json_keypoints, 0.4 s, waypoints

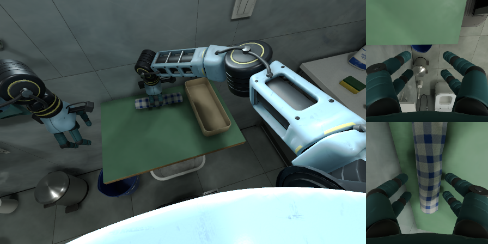R 603 -24 915, 25 -2 -97, -97 6 -25, 60, tips 19 -39 131, 19 37 131, -19 38 132, -19 -38 131. L 417 230 1022, 0 0 -100, -100 0 0, 52, tips 19 34 131, 19 -34 131, -19 -34 131, -19 34 131. Base. Camera 120 -17 1459, 50 -14 -86, -27 -96 0
{"right": {"points": [573.1, -21.7, 1030.7, 642.2, -26.2, 924.8, 564.7, -21.5, 904.5], "thumb": [18.6, -39.0, 131.4], "index": [18.6, 37.4, 131.4], "middle": [-18.6, 37.5, 131.6], "ring": [-18.6, -37.8, 131.2]}, "left": {"points": [416.5, 230.2, 1141.9, 381.1, 230.4, 1021.8, 453.1, 230.2, 1022.1], "thumb": [18.7, 34.1, 131.2], "index": [18.6, -34.1, 130.8], "middle": [-18.6, -33.6, 130.7], "ring": [-18.6, 34.1, 131.3]}, "base": [0.0, 0.0, 0.000]}

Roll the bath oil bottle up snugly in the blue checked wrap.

{"right": {"points": [584.0, -21.8, 995.2, 655.9, -26.8, 890.1, 573.5, -21.5, 868.2], "thumb": [18.6, -41.0, 131.2], "index": [18.6, 40.7, 131.2], "middle": [-18.6, 41.0, 131.3], "ring": [-18.6, -41.1, 131.0]}, "left": {"points": [416.6, 230.3, 1141.8, 381.2, 230.4, 1021.7, 453.1, 230.2, 1022.0], "thumb": [18.7, 33.6, 131.2], "index": [18.6, -34.2, 130.8], "middle": [-18.6, -34.4, 130.8], "ring": [-18.6, 34.0, 131.4]}}
